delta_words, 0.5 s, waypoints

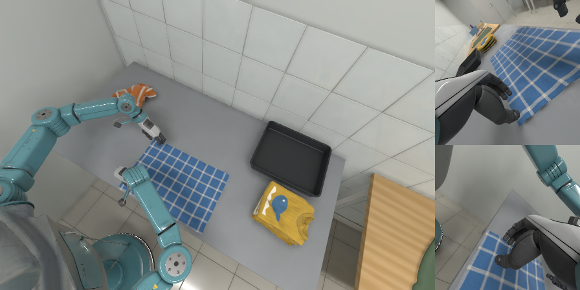R -306 829 257, 2 100 -2, -81 2 58, 36, tips 15 21 124, 21 72 126, 4 72 125. L -242 859 479, -2 100 1, -89 -2 45, 36, tips 15 -21 124, 21 -73 125, 4 -72 125. Base. Camera 1692, 6 88 47, 100 -7 0

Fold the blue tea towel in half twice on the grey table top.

R left 37 down 35 away 12 ccw 9 open 1t500500500i500501500m500501500 L down 7 open 1t500500500i500500500m500500500 B500500500
